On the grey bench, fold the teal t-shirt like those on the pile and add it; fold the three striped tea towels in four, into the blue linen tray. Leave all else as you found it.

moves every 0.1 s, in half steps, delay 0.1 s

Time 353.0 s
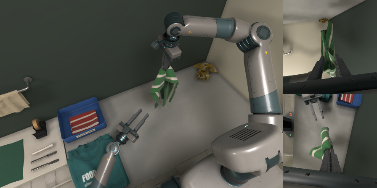C553 R522659409494599512458486590003e609609398 L495716378563486576423500564040e429739246

hold
hold
hold
hold
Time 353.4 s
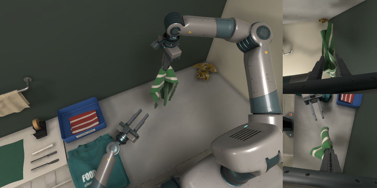C553 R522659409494599512458486590003e609609398 L495716378563486576423500564040e429739246

hold
hold
hold
hold
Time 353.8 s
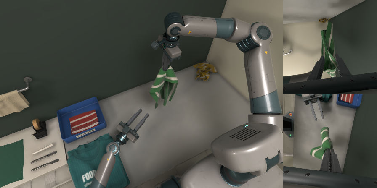C553 R522659409494599512458486590003e609609398 L495716378563486576423500564040e429739246

hold
hold
hold
hold
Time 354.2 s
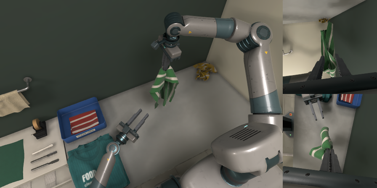C553 R522659409494599512458486590003e609609398 L495716378563486576423500564040e429739246

R503490499e495496502 L504492497e496490505
R503476499e495482502 L504478497e496476505
R503458499e494464499 L503458499e495458506
R504440497e494450499 L503440499e492444507
